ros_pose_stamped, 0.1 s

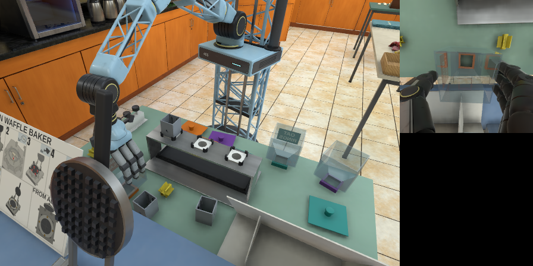R 894 207 152, 0 0 -100, -20 98 0, 131, tips 0 -77 177, 30 77 178, 0 77 179, -30 77 178. Camera 1123 800 732, -58 -54 -61, -69 72 2
pose: {position: {x: 0.8941, y: 0.2068, z: 0.1522}, orientation: {x: -0.099, y: 0.995, z: -0.001, w: 0.001}}
gripper: {position: 0.1314}
thumb: {thumb_x: 0.0000, thumb_y: -0.0775, thumb_z: 0.1767}
index: {index_x: 0.0303, index_y: 0.0769, index_z: 0.1783}
middle: {middle_x: 0.0000, middle_y: 0.0772, middle_z: 0.1787}
ring: {ring_x: -0.0303, ring_y: 0.0770, ring_z: 0.1783}

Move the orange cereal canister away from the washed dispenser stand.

pose: {position: {x: 0.8943, y: 0.2065, z: 0.1503}, orientation: {x: -0.099, y: 0.995, z: -0.001, w: 0.002}}
gripper: {position: 0.1317}
thumb: {thumb_x: 0.0000, thumb_y: -0.0790, thumb_z: 0.1758}
index: {index_x: 0.0303, index_y: 0.0764, index_z: 0.1774}
middle: {middle_x: 0.0000, middle_y: 0.0778, middle_z: 0.1777}
ring: {ring_x: -0.0303, ring_y: 0.0765, ring_z: 0.1774}
